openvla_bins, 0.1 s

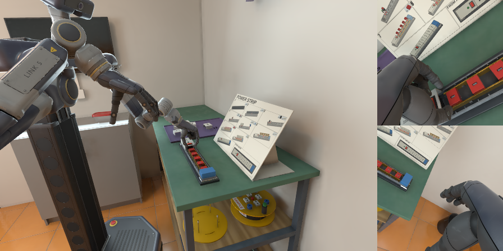R -155 -21 525, 6 94 33, 98 -12 15, 96, tips 15 -12 123, 21 106 124, 4 106 125, -13 107 122, -28 104 102. L 12 96 938, 7 94 33, -96 16 -24, 20, tips 15 -23 124, 15 -71 125, 7 -44 71, -10 -40 62, -22 -39 56. Base. Camera 454, -6 -94 -33

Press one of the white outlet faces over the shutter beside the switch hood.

128 128 128 128 128 128 255 128 128 128 128 128 128 128 128 128 128 128 128 128 128 128 126 123 131 128 128 128 54 128 128 128 128 128 128 128 128 128 128 128 128 128 128 129 128 128 128
